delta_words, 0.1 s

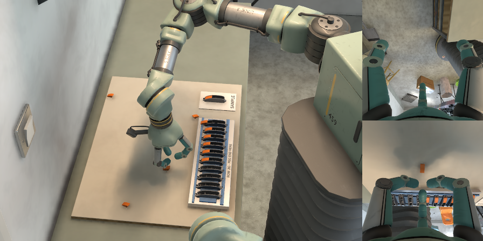R -36 1233 1069, 15 99 0, 54 -8 84, 19, tips 0 -18 133, 15 9 133, -15 8 132. L 49 1007 497, 0 100 0, -31 0 95, 142, tips 0 82 147, 71 -41 147, -71 -41 147. Base. Camera 2113, -1 71 70, 100 1 0

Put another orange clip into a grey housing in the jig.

R down 14 near 1 cw 1 tipleft 8 open 1t500501500i500500500m500500500 L right 0 B500500500
